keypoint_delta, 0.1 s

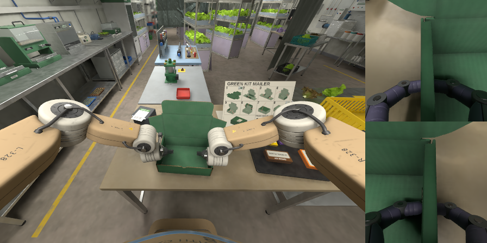R 139 588 353, 8 84 54, 99 -3 -10, 5, tips 0 -12 128, 0 9 130. L -110 586 371, 2 83 55, 100 2 -6, 4, tips 0 13 130, 0 -7 131. Base. Head 0 44. Camera 597, 0 70 72, 100 0 0

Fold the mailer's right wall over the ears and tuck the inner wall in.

R499511494501491512492492514t500501500i500497499 L500506497499496506508496506t500497498i500506497 B500500500 E499500
